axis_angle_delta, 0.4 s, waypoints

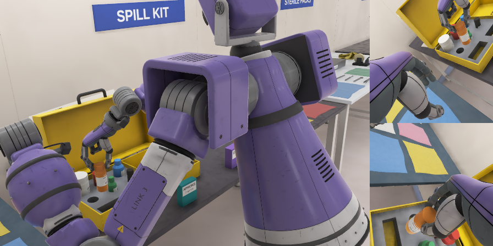R 493 138 166, 0 -1 -100, 70 71 0, 26, tips 15 23 125, 24 65 126, 6 63 125, -10 43 56. L 386 360 203, 0 0 -100, -91 42 0, 50, tips 15 -14 124, 24 -79 125, 6 -80 125, -10 -40 66. Base. Camera -368 647 649, 65 -68 -35, -73 -68 -4

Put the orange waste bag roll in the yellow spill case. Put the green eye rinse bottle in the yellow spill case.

right position: 3.0 1.9 -1.6; rotation: 0.23 -0.19 0.95 2.4; gripper: 1.1; thumb: 0.2 1.5 -0.4; index: -0.2 -1.1 -0.3; middle: 0.0 -0.4 -0.1; ring: 0.0 0.0 0.0
left position: 0.0 0.0 0.0; rotation: -1.00 0.09 -0.03 0.1; gripper: 5.0; thumb: 0.0 0.0 0.0; index: 0.0 0.0 0.0; middle: 0.0 0.0 0.0; ring: 0.0 0.0 0.0
base: 0.0 0.0 0.0
